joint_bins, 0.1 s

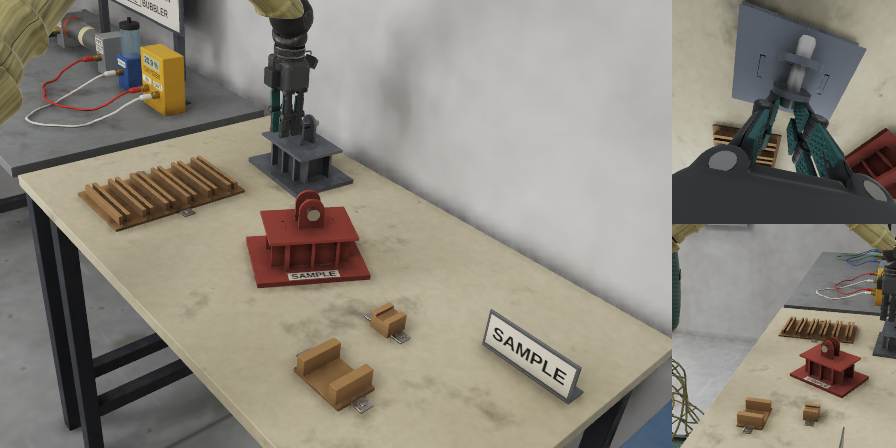R joints 123 -8 -8 71 14 -53 22, 926 -193 121, 0 0 -100, -48 -88 0, 20. Torso joints 666. Base. Camera -286 -851 708, 79 34 -51, 44 -90 8

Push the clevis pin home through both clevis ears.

129 128 128 129 128 129 128 1 128 128 128 128
